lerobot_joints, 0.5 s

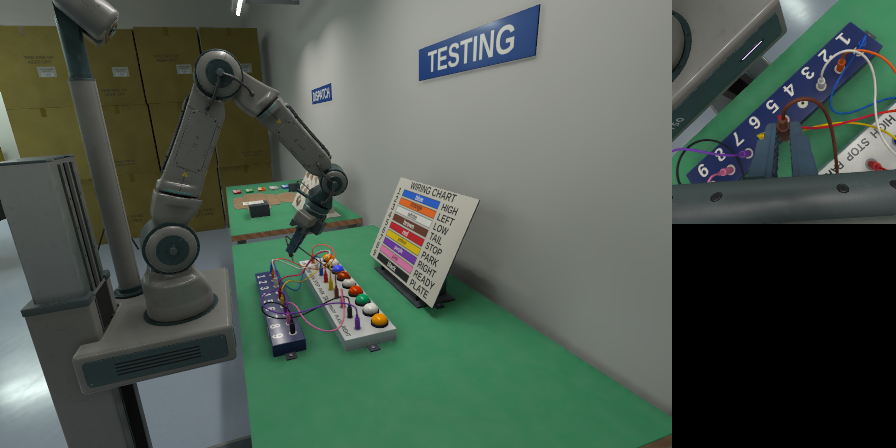R joints -13 19 -9 123 19 70 32, 349 85 178, -50 23 -83, 60 78 -15, 10. Torso joints 486. Base. Camera 195 -852 514, 28 92 -28, 95 -30 -6
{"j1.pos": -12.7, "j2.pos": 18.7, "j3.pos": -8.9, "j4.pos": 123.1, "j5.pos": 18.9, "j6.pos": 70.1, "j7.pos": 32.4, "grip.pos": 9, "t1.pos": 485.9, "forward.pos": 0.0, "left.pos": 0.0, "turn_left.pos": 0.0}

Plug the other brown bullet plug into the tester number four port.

{"j1.pos": -8.1, "j2.pos": 32.4, "j3.pos": -2.7, "j4.pos": 126.8, "j5.pos": 31.4, "j6.pos": 66.2, "j7.pos": 14.2, "grip.pos": 0, "t1.pos": 486.0, "forward.pos": 0.0, "left.pos": 0.0, "turn_left.pos": 0.0}
